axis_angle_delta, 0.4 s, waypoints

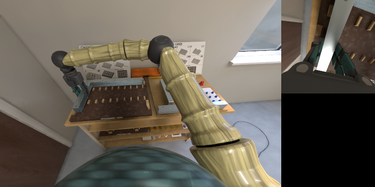R 580 396 102, -1 2 -100, 9 -100 -2, 35. Base. Head 0 46. Camera 131 0 553, 70 0 -72, 0 -100 0

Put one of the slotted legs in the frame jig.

position: 0.2 0.0 -1.8; rotation: -0.02 0.02 1.00 0.5; gripper: 0.0
base: 0.0 0.0 0.0
